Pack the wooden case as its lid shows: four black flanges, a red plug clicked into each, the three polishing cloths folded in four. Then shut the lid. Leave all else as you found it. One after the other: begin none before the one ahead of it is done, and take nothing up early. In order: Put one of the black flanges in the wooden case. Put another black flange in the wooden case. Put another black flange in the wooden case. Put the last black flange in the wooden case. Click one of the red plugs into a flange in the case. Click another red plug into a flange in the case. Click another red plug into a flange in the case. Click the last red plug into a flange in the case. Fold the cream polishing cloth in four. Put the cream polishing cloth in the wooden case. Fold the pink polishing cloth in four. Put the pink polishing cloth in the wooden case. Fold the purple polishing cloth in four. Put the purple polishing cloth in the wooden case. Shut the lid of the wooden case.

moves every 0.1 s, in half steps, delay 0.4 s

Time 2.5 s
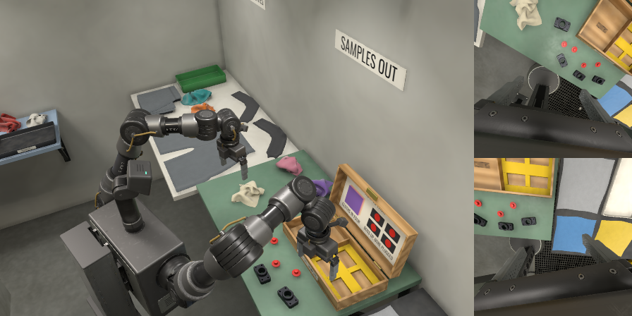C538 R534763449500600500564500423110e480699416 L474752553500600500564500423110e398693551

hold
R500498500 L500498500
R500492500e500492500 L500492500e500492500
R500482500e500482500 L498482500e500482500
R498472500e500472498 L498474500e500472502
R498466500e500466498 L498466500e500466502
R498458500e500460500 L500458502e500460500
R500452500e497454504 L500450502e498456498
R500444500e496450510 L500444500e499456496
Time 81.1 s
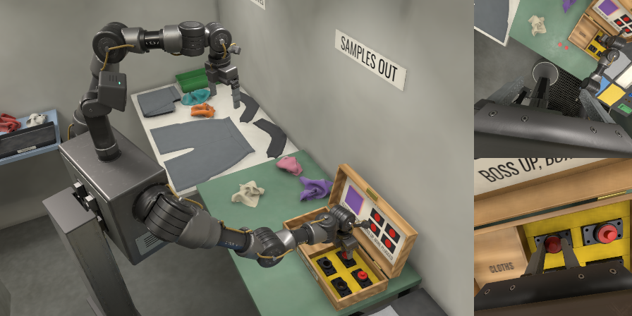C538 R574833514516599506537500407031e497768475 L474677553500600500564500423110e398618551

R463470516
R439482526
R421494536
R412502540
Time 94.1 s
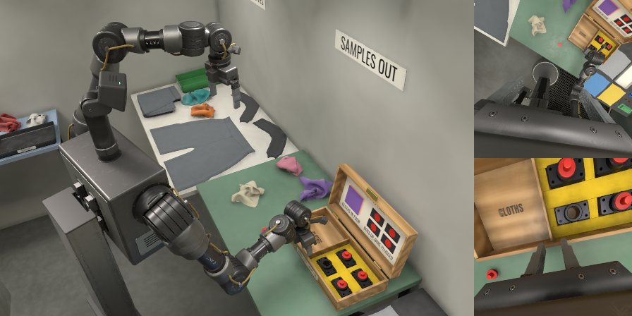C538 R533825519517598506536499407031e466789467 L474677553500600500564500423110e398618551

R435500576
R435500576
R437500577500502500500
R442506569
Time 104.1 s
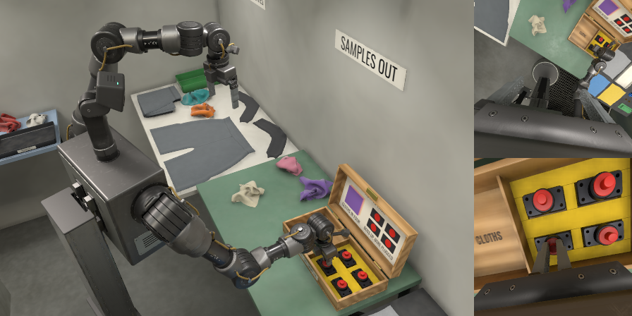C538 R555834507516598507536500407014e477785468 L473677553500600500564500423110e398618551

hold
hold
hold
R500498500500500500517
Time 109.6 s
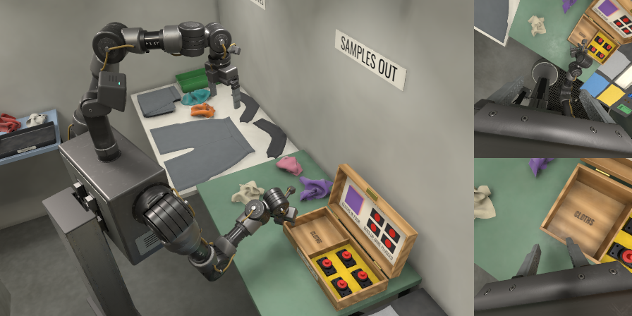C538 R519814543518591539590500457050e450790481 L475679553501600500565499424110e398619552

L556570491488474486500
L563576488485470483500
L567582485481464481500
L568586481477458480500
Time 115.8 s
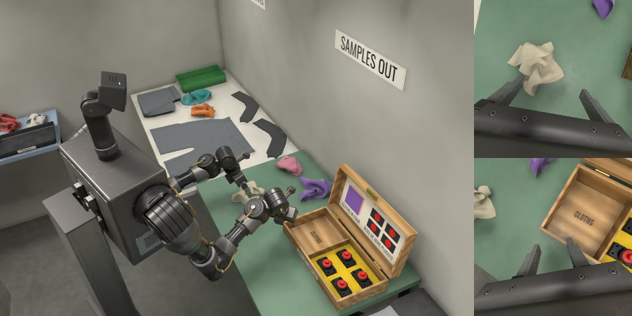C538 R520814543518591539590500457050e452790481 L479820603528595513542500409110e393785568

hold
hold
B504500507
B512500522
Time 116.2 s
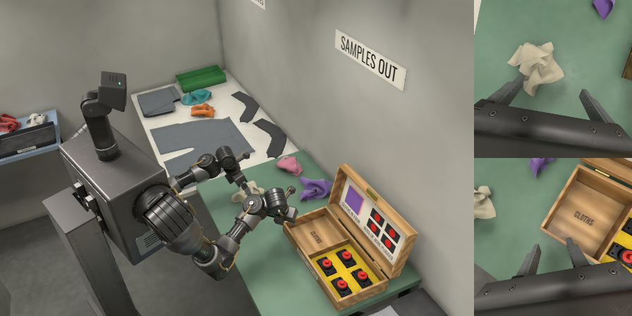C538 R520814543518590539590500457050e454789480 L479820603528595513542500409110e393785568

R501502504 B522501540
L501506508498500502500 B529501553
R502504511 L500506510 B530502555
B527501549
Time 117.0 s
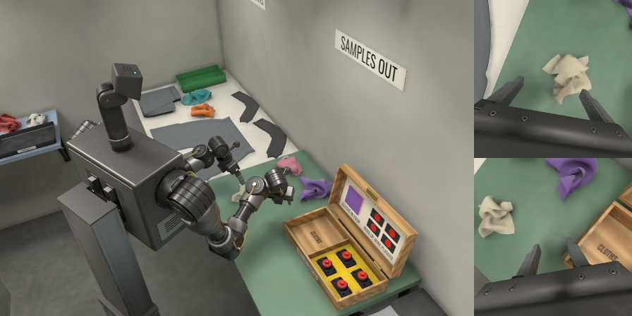C538 R518814579510591541597500474050e464789504 L467821631525595517558500418110e389785579

R500500498
hold
hold
hold
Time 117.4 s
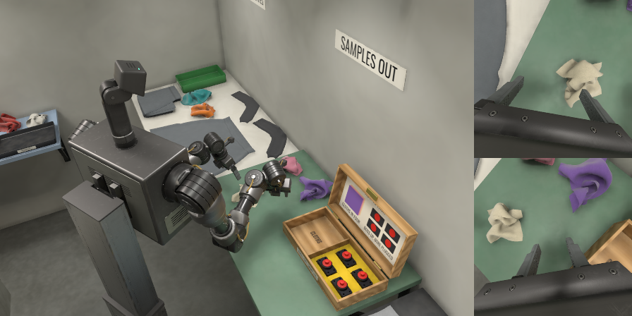C538 R516813582510590542597500477050e466789507 L464820633525595518560500420110e388785580

hold
hold
hold
hold
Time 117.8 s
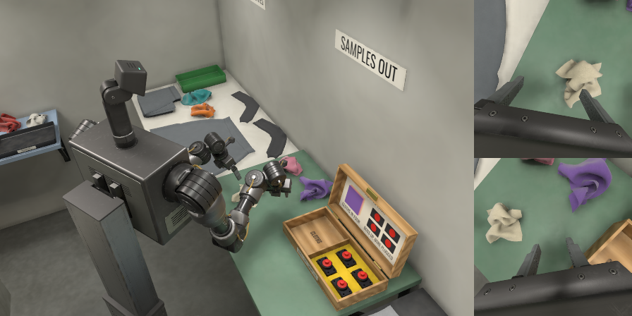C538 R516814583510591541597500477050e465789508 L465820633525595518560500420110e388785580

R498502502 L500502502500502500500
R496502501 L500500500500506500496
R494502501498502502500 L502500498500512500500
R491504503496504501500 L504502501500518502491
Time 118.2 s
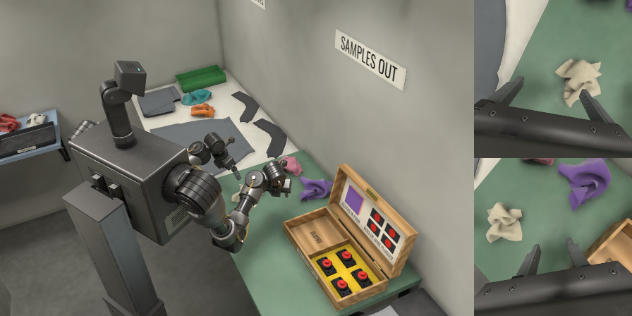C538 R517814583510591541597500477050e465789508 L465820633525595518560500420110e388785580

R489508506496504501500 L508504501500524502500
R487510508496506501497 L510504504500528502494
R485510508496506501500 L508506503500532502500
R483510507493506503500 L508506503501534504494
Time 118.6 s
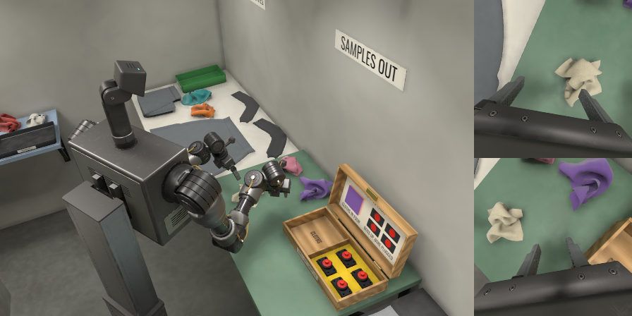C538 R515814583510591540597501475050e466789507 L465821633525595516553500415101e390784580

R483510507493506503500 L508504501501534504500
R483510507493506503500 L508504503500534502494
R483510507493506503500 L508506503500534502500
R483510507494506501497 L508506503500534502495
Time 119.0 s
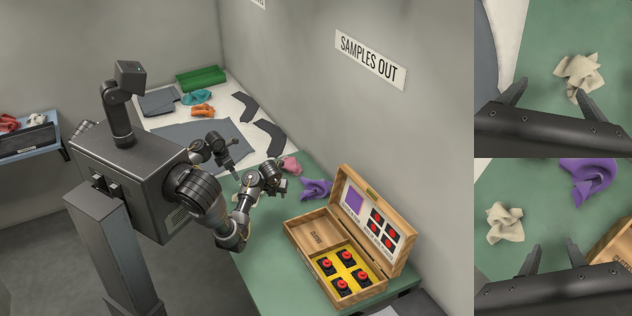C538 R512816585510593536596501471047e468789507 L467822634526596510533501406089e393783580

R483510507496506501500 L506506501499534504500
R483510507495506503500 L506504503499534504494
R483510507493506503500 L508504503500534502500
R483510507494506501500 L508506503500534502494
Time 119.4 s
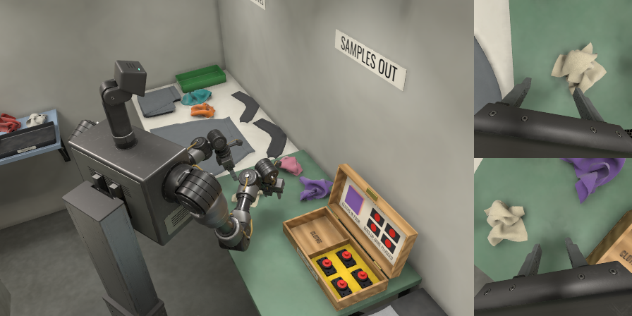C538 R509819586510594531594501467047e471788507 L468823634526596504509502400078e397780582

R483510507494506501500 L506506503499534504500
R483510507493506503497 L505504505501532504495
R483510507495506503500 L506504503500534502500
R483510507495506503500 L506506503500534502494
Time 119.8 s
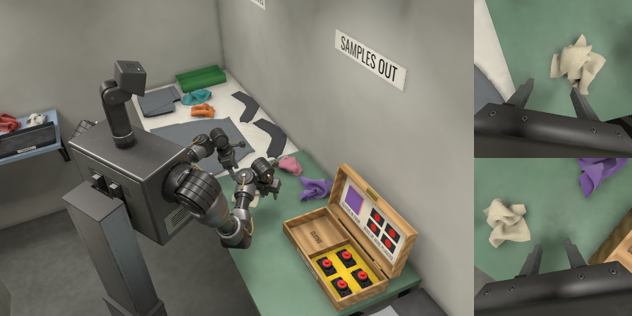C538 R505821588510596527593500463044e473788508 L470824635525597497484501401066e400776586

R481510507494504501500 L506506503500534502500
R483510507494504501500 L506508503499532504497
R485512508496504501500 L506516501500528502500
R487512508498504502500 L504524499500520502500
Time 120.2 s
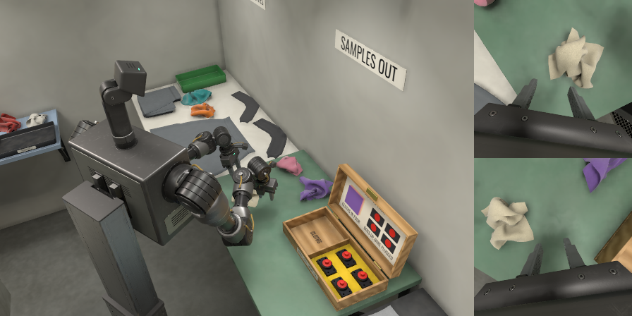C538 R502823589510597523591501459041e473787510 L471825636521597492461501408055e403772591

R488512508498502502500 L503534496
R490512509 L505540497500504500500
R492514509 L505544497
R493514507 L503544496
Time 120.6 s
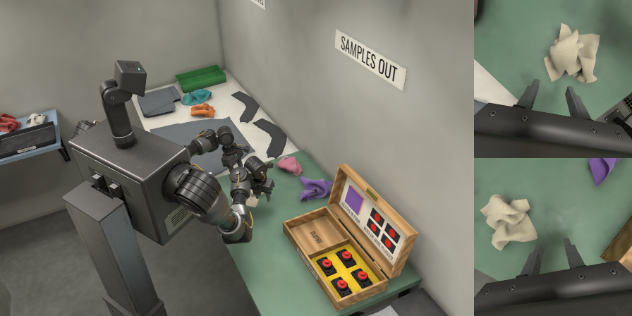C538 R498826591510598519590500456041e472786512 L472829636517598488444499417052e404767597

R493512507 L503538496
R495508505 L503530496
R497506504 L502520498
R500504502 L500512498
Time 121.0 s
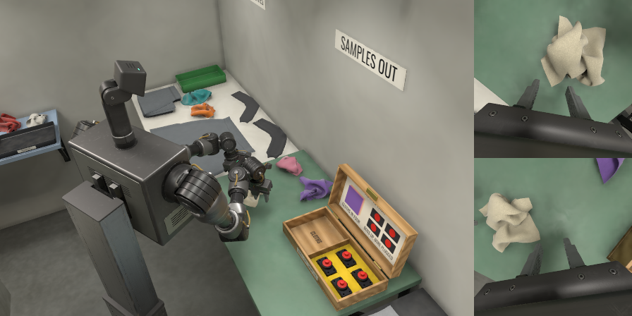C538 R497828593509598518590500456041e469785514 L473838635517598487442499419052e405765600

L500504500
hold
L500500500
hold
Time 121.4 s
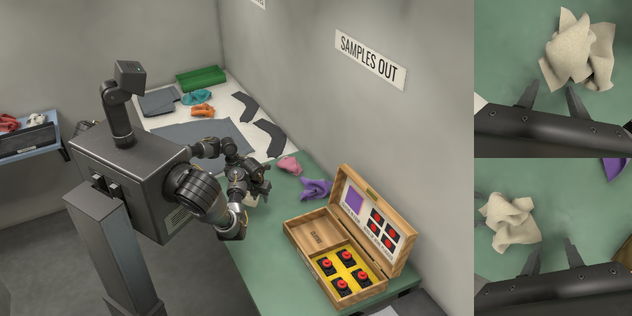C538 R496830594509598518590500456041e467785515 L473843635517598487442499418052e406763601

hold
L500500500
L500502500
L500504500
L500504498
L502504498
L502504498
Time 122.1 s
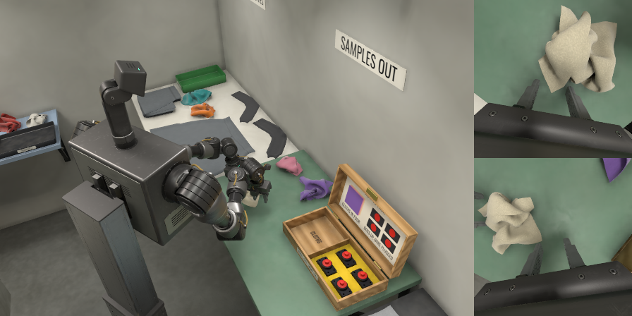C538 R496830594509598519590500456041e467785515 L473843635517598487442499418052e406763601

L500502500
L500504500
L500504500500500500494
hold
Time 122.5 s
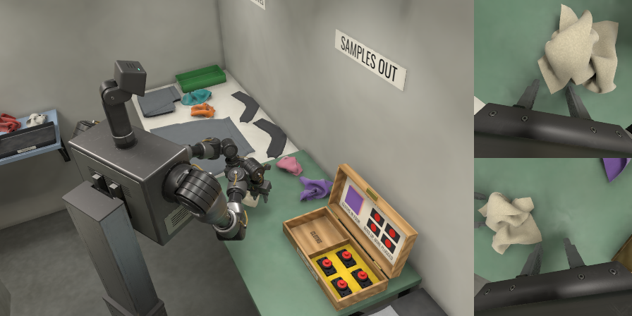C538 R496830594509598519590500456041e467785515 L474844635517598487442499418052e406763601

hold
R500500500
L498504498500500500493
hold
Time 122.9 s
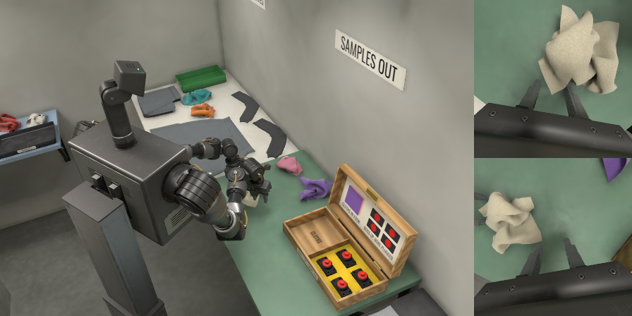C538 R496830594509598519590500456041e467785515 L474844635517598488442500418046e406762601

hold
hold
L498504500500500500494
hold
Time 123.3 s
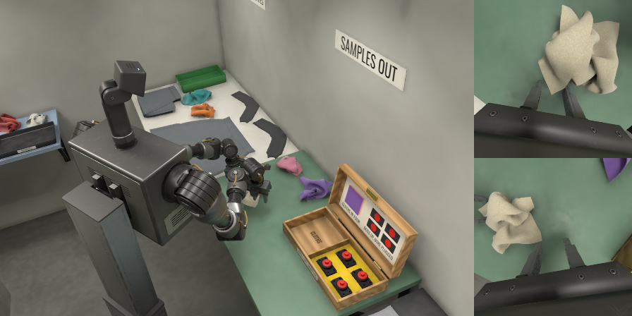C538 R496830594509598519590500456041e467785515 L474844635517598488442500418039e406763601

hold
L500504500
L500504500500500500490
L500502500500500500490
L500502500500500500503
hold
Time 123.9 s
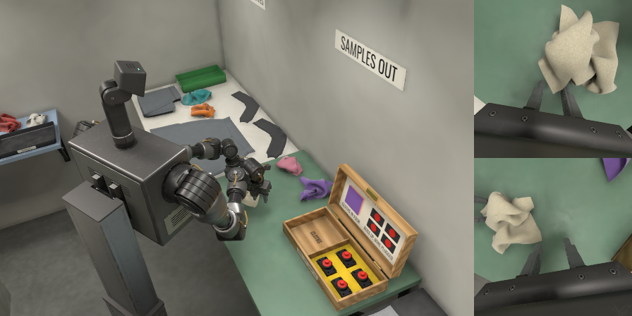C538 R496830594509598519590500456041e467785515 L474844634517598488442500418033e406763601

L500504502500500500495
hold
hold
hold
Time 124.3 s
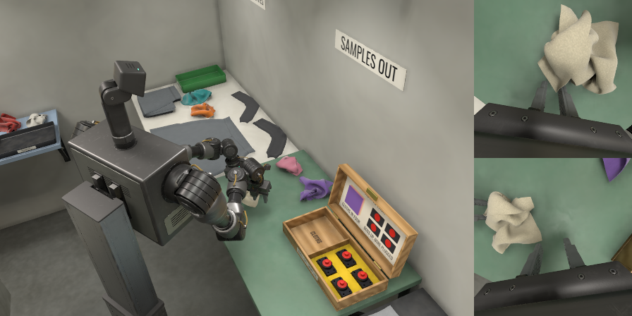C538 R496830594509598519590500456041e467785515 L474844634517598488442500418026e406763601

L500504502500500500493
hold
L500502500
hold
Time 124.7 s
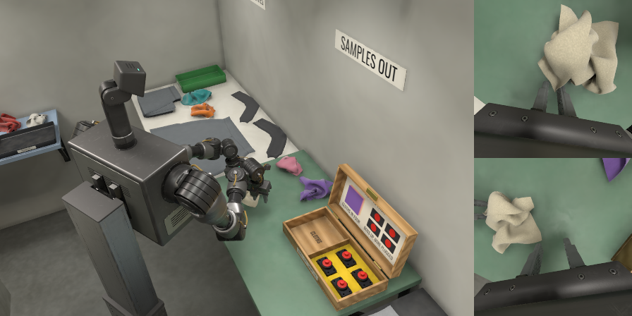C538 R496830594509598519590500456041e467785515 L474844634517598488442500418018e406763601

L500504500500500500496
hold
L498502500500500500503
hold
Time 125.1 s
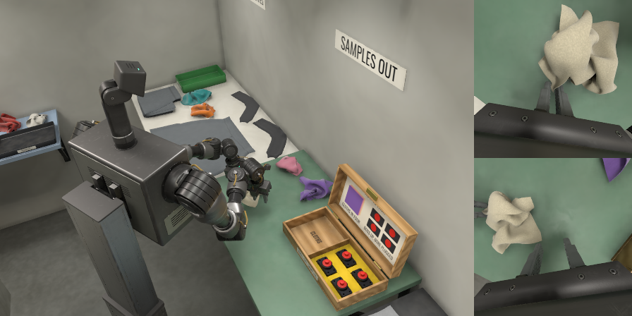C538 R496830594509598519590500456041e467785515 L474844635517598488442500418011e406763601

L500504500500500500495
hold
hold
hold
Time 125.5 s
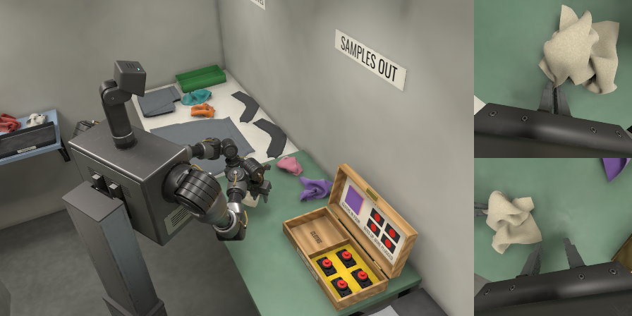C538 R496830594509598519590500456041e467785515 L474844635517598488442500418006e406763601

hold
hold
hold
hold
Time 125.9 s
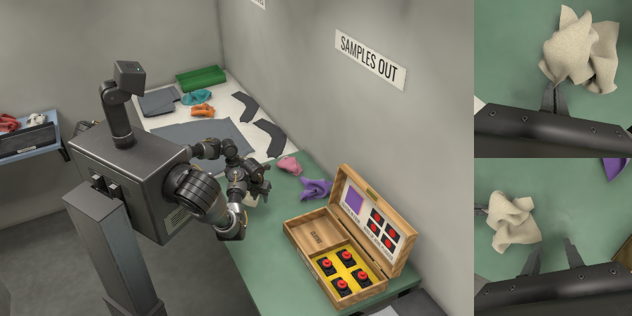C538 R496830594509598519590500456041e467785515 L474844634517598488442500418002e406763601

hold
Re502504490
Re503508482
hold
Re501508484
hold
Re500506486
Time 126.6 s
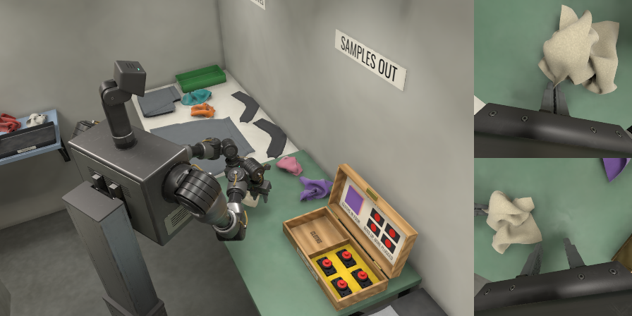C538 R496830594509598519590500456041e468786514 L474844634517598488442500418002e406763601

hold
hold
R497502504 L498500500498500498500
R495504505 L498496502496500497500
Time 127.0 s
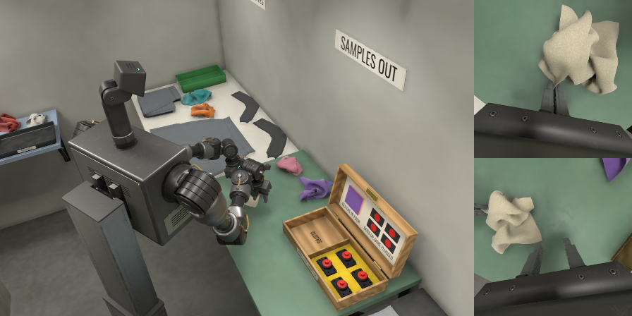C538 R496830594509598518590500456041e468787511 L474844634517598488442500418002e406763601

R490504511e500500500 L496486501495502493500
R488506514 L494476501491504490500
R483508517 L490468500490504486500
R480510523 L489460502487504484500
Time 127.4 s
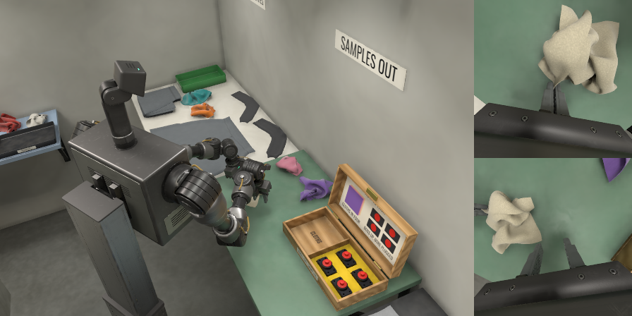C538 R496830594509598518590500456041e468787511 L474844634518598487442500418002e405763601

R477512527 L487462504487504482500
R480516525 L489464504487504484500
R482522521 L491474503492504488500
R485526518 L495480503497502495500
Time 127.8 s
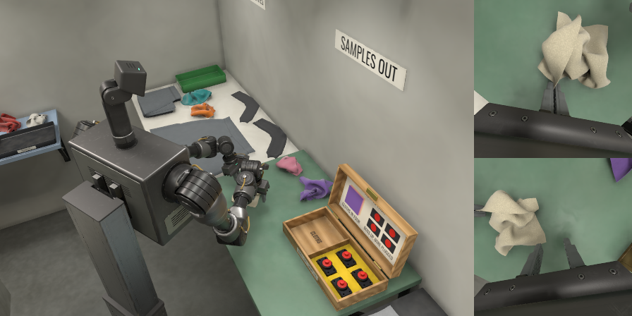C538 R493832597509598518590500456041e468786513 L472839635525595481440500420002e402767601

R488526514 L498488500
R490526511 L500490500
R492522509 L498492500
R493518507
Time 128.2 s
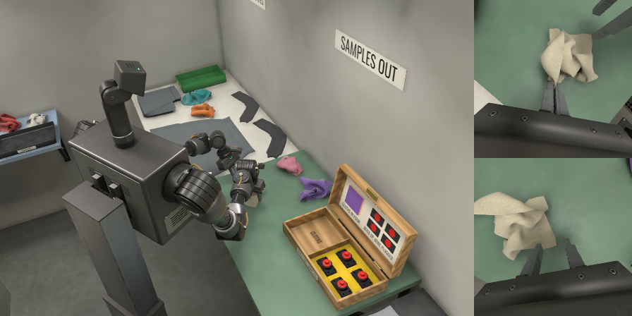C538 R489835602509598518590500456041e467785516 L470832636533591474438500421002e401767601

R495512505 L500498500
R497508504 L500498500
hold
hold
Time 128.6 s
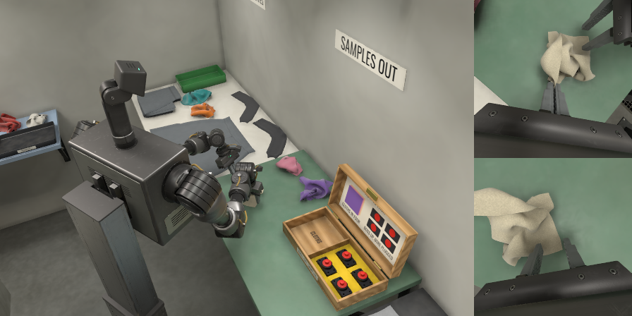C538 R487840604509598518590500456041e466784518 L470830636533591474438500421002e401767601

hold
R498500500
R496500499
R494502499
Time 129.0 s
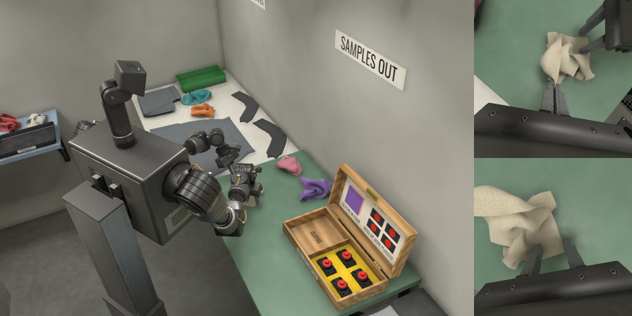C538 R486842605509598519590500456041e466784519 L470830636533591474438500421002e401767601

R494502499
R494502501
R494502501
R496504499
hold
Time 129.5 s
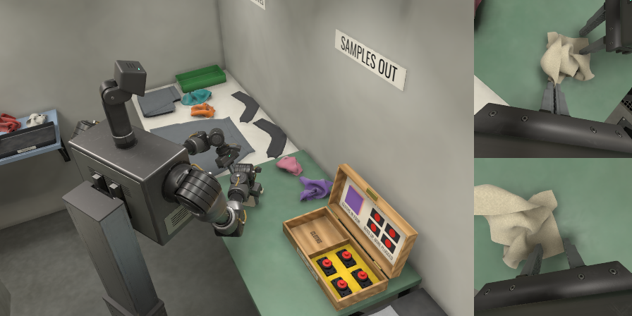C538 R486842605509598519590500456041e466784519 L470830636533591474438500421002e401767601

hold
hold
hold
hold
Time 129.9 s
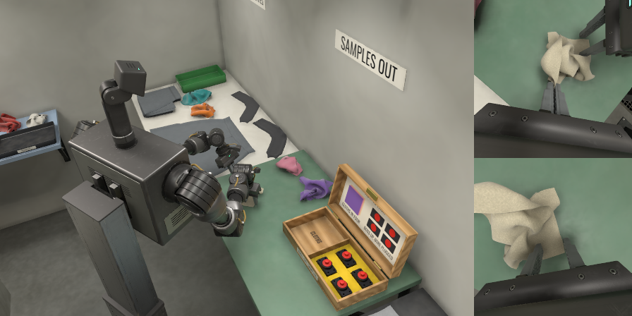C538 R485843605509598519590500456041e465784519 L470830636533591474438500421002e401767601

R500502500
R500504500
R500504502
R502504502
R502506500
R500506500500502500490
R500506500500502500492
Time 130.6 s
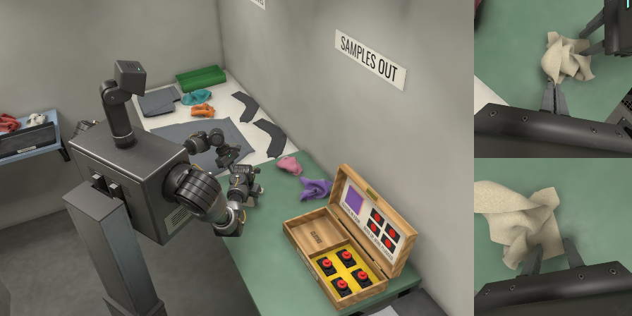C538 R485843605509598519590500456041e465784519 L470830636533591474438500421002e401767601

hold
hold
hold
hold
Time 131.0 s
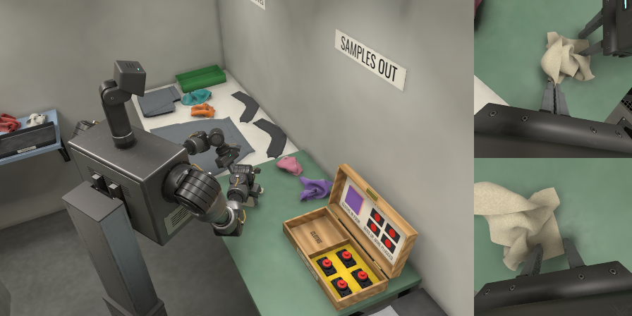C538 R485843605509598519589500455040e465783519 L470830636533591474438500421002e401767601

R500504498500500500490
R502506498500500500490
R502506498500500500490
hold
R500506498498500498503
hold
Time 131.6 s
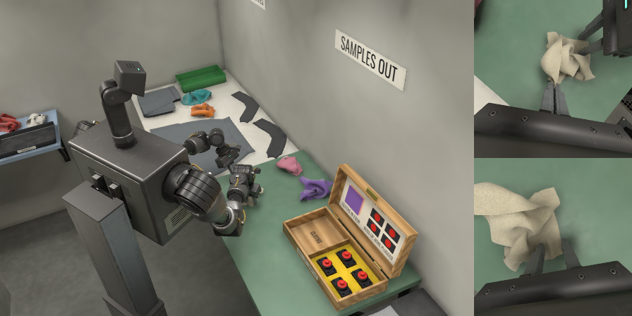C538 R485843606509598519589501455032e465784519 L470830636533591474438500421002e401767601

R500506498500500500492
R500506498500500500500
R500506498498500500491
hold
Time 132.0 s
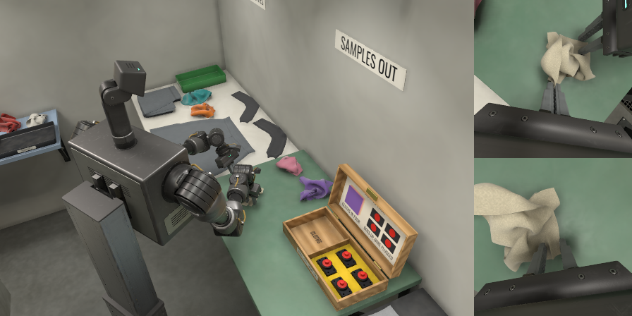C538 R485843606509598519589500455026e465783519 L470830636533591474438500421002e401767601

R502506498500500500494
hold
R502506498500500500495
hold
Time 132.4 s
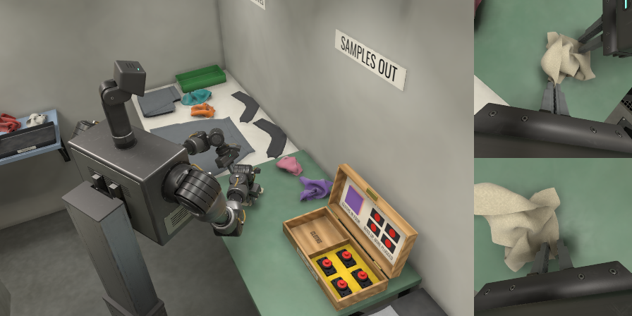C538 R485843606509598519589500455017e465783519 L470830636533591474438500421002e401767601

R500506498498500500495
hold
hold
hold
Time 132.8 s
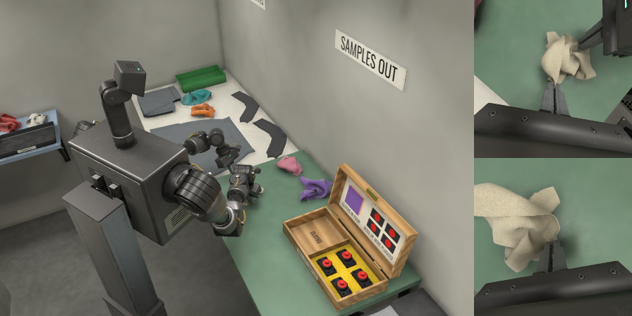C538 R485843606509598519590501455005e465784519 L470830636533591474438500421002e401767601

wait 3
Le494486525
L502500500e489476543
Le488472547
Le491470541
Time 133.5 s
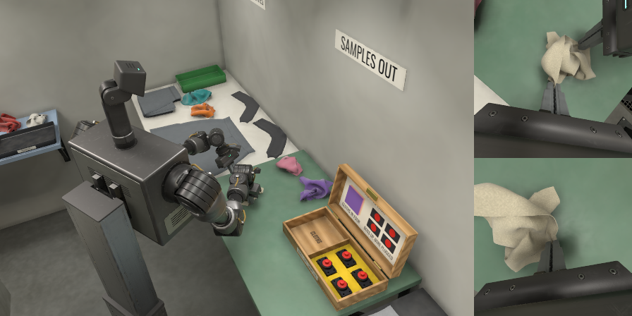C538 R485843606509598519590500456002e465783519 L470830636533591474438500421002e401767601

Le493468539
R500506498500500500500 Le496468536
Le499470530
Le502468527
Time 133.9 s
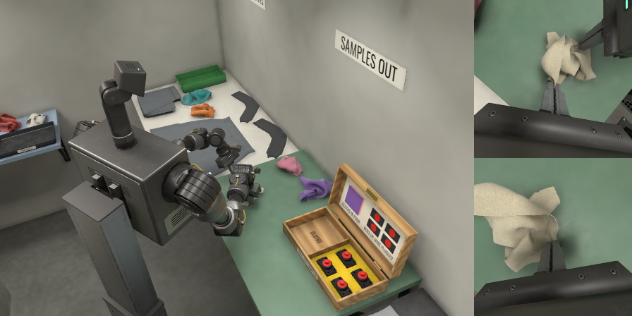C538 R485843606509598519590500456002e465784519 L470830636533591474439500421002e399762609

Le504468523
Le505470521
Le507474517
Le508476513
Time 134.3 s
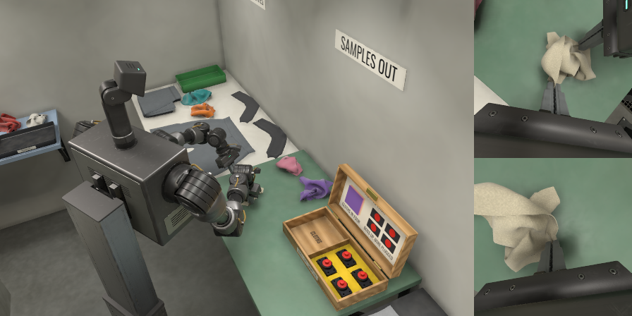C538 R485843606509598519590500456002e465784519 L470830636533591474439500421002e398756615

Le508476512
hold
Le505482509
hold
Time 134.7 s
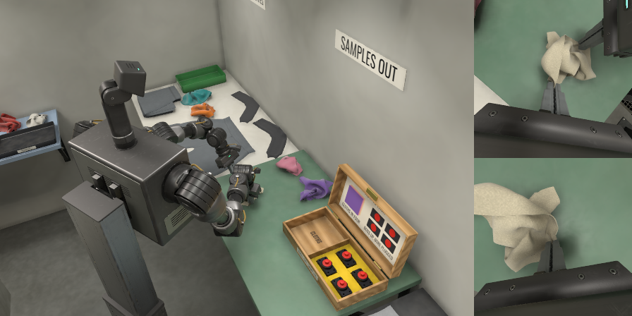C538 R485843606509598519590500456002e465784519 L470830636533591474438500421002e400750619

Le502480511
hold
Le498484514
hold
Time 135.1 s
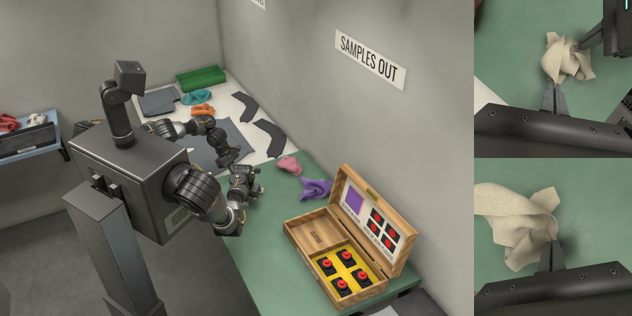C538 R485843606509598519590500456002e465783519 L470830636533591474438500421002e401747621

Le493482515
L500500500e493480517
Le491480517
Le493482515
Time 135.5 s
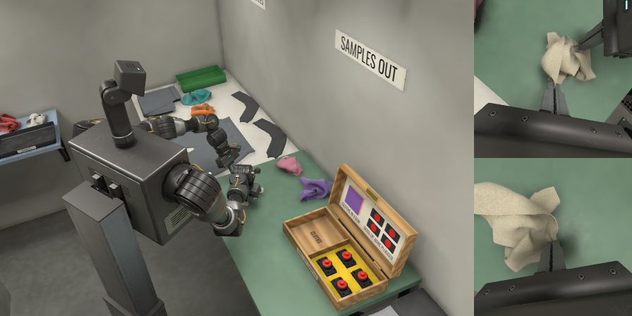C538 R485843606509598519590500456002e465784519 L470830636533591474438500421002e400744623

Re509500497 L500500500
Re519500497
Re527498498
Re528494501
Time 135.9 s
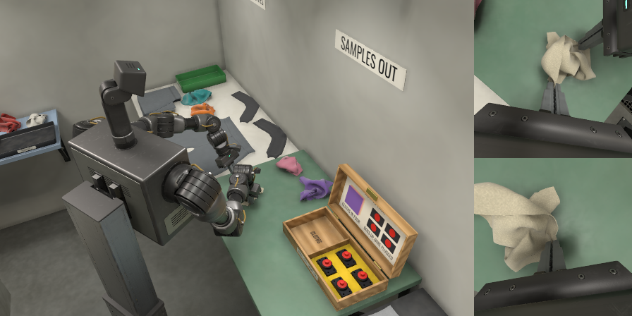C538 R485843606509598519590500456002e465784519 L470830636533591474438500421002e399740626

Re530492503
Re532490505
Re533486510
Re535484512
